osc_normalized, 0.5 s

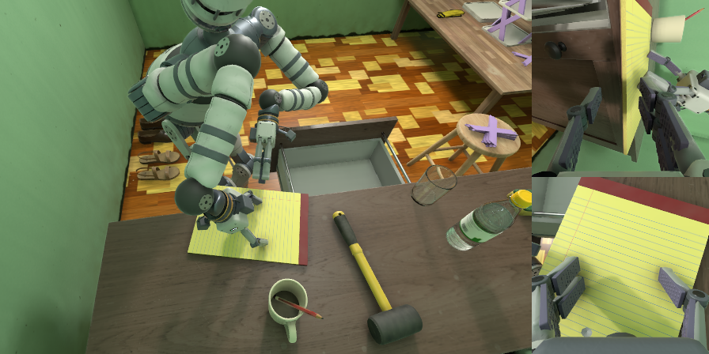R 426 -278 23, 29 44 -85, 77 -63 -6, 96. L 343 -153 15, 47 -80 -38, 17 -33 93, 48. Camera 605 -507 650, -32 46 -83, 80 60 2

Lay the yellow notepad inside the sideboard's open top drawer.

[0.001, 0.001, -0.002, 0.000, 0.000, 0.000, -0.64, -0.013, -0.007, -0.029, -0.004, 0.021, 0.018, 0.25]
